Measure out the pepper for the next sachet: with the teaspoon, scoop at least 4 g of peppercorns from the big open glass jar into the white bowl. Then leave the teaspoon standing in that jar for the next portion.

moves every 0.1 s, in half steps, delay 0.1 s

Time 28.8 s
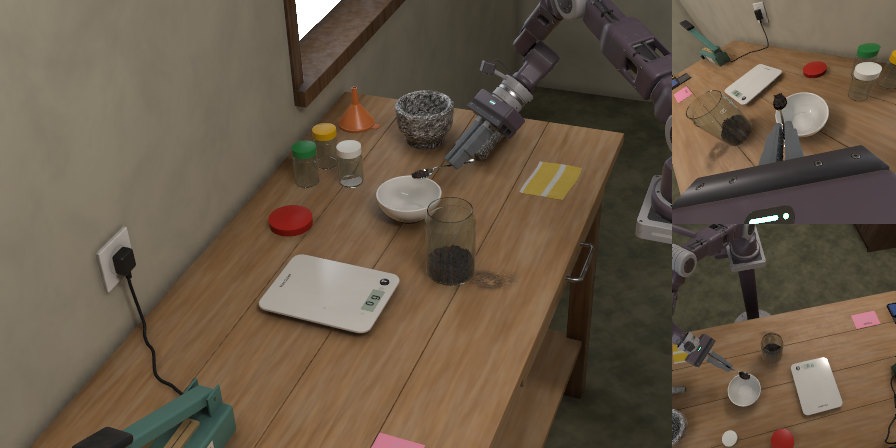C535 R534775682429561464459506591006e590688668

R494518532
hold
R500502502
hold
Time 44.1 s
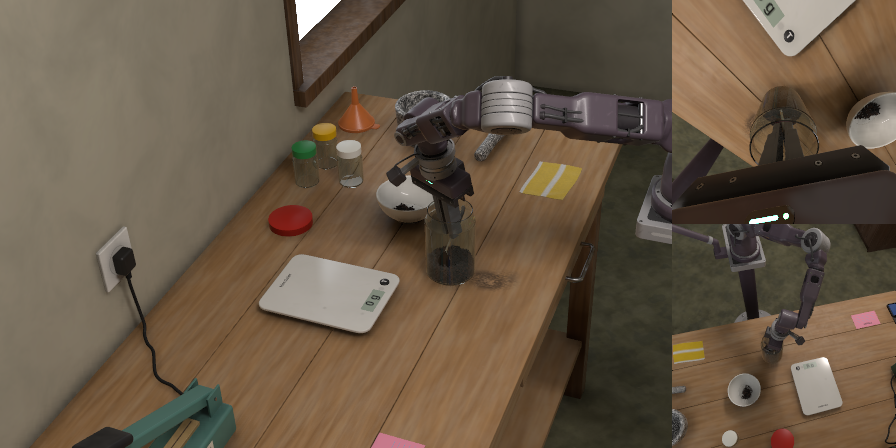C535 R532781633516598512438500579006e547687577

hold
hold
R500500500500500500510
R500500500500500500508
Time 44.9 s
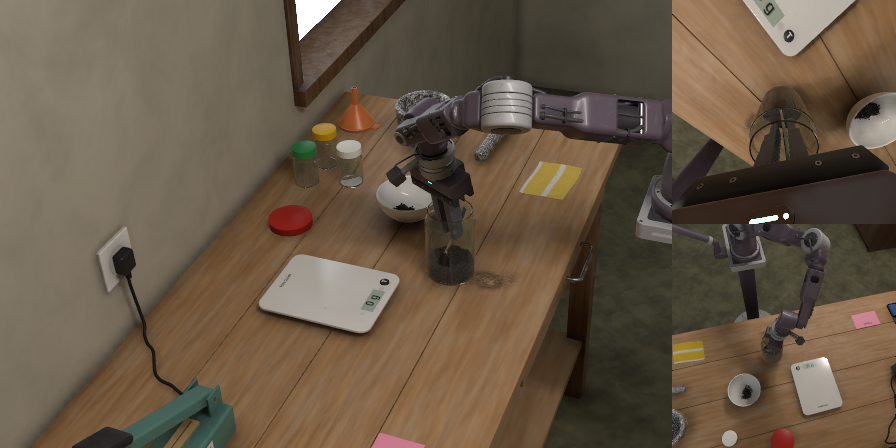C535 R532781633516598512438500579014e547687577

R500498500
R498486500
R498470498
R496448497
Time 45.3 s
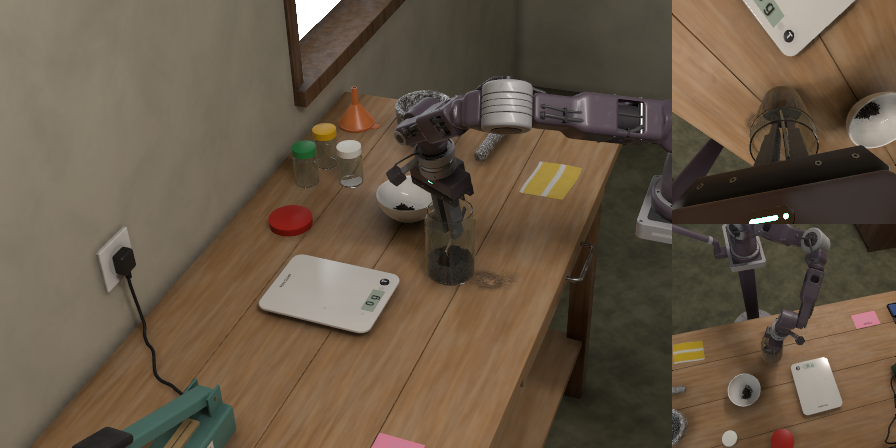C535 R531780633516598512438500579014e547685577

R495434495
R494428497500500502500
R499432496497500506540
R505438497490500512540
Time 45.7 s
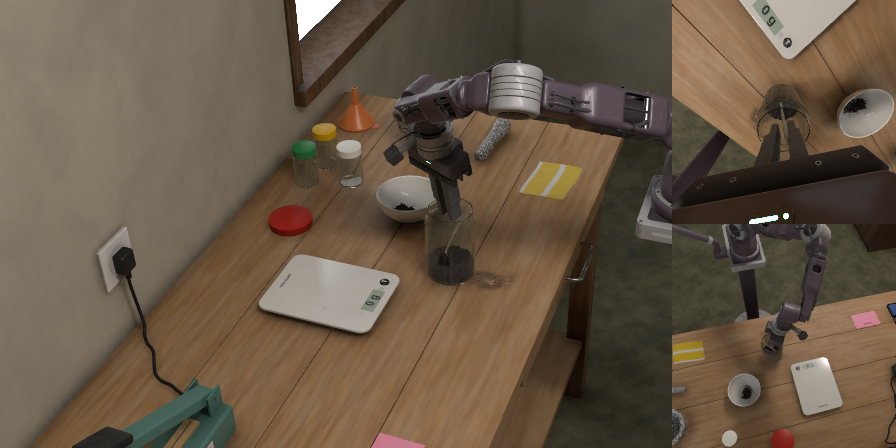C535 R531767632515598512438500579014e551676576

R509444497484500520540
R512450500479500525540e537430535
R514452498477500528540
R516452499476500530540
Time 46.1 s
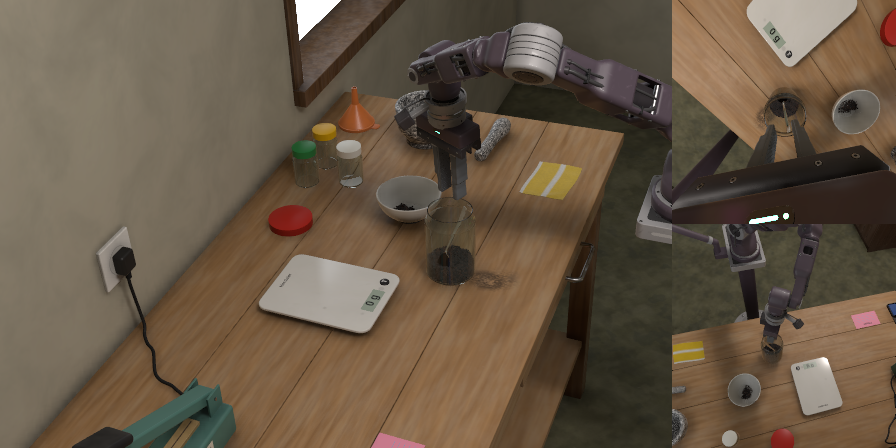C535 R532756632501600501438500579048e559662582

R514452498476500530526
R514456498477500528500
R512458500479500525500
R510468500484500520500
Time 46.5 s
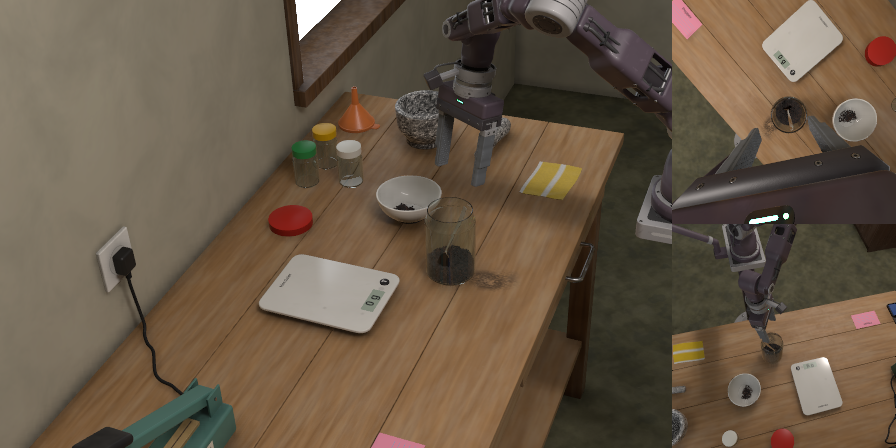C535 R535747632480597485438500579080e569650593

R506480499490500512500
R504492499
R502498500
hold
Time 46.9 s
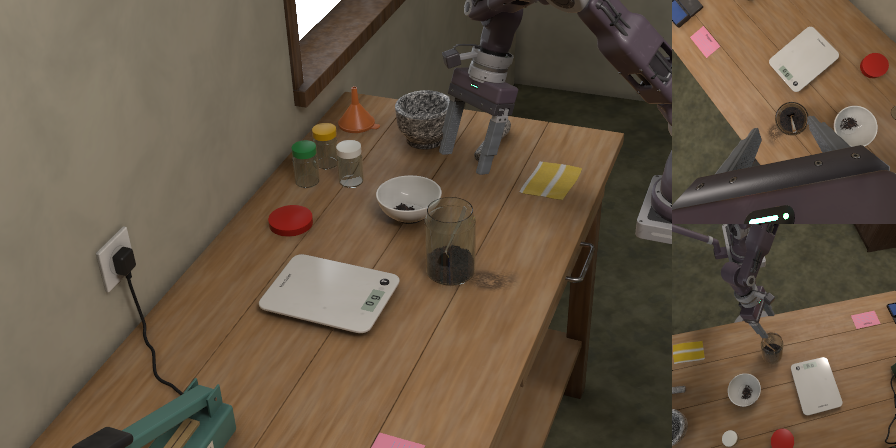C535 R537743631473594479438500579080e571648596

hold
hold
hold
hold
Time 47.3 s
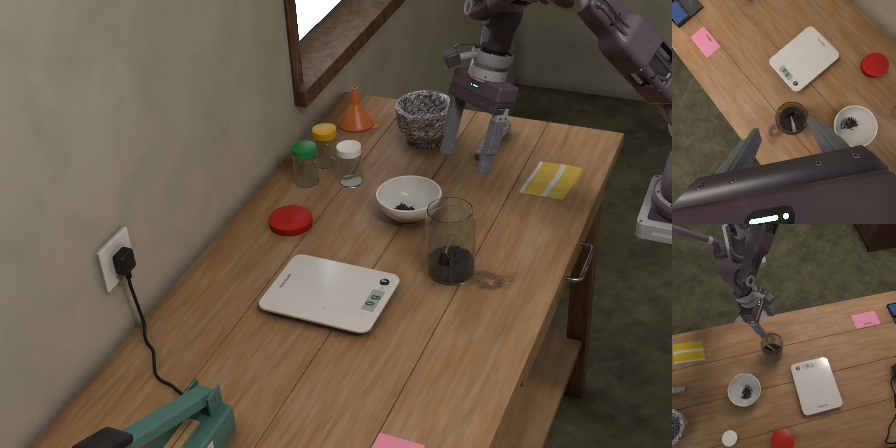C535 R537743632473594479438500579080e571648596

hold
hold
hold
hold
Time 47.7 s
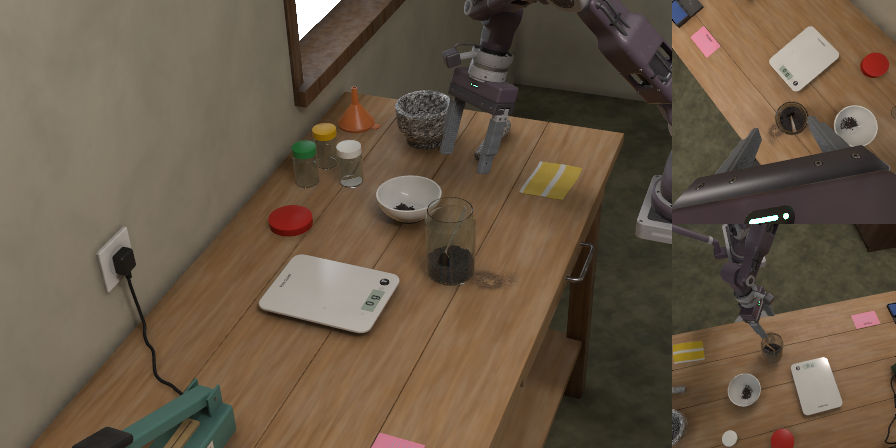C535 R537743632473594479438500579080e571648596

done
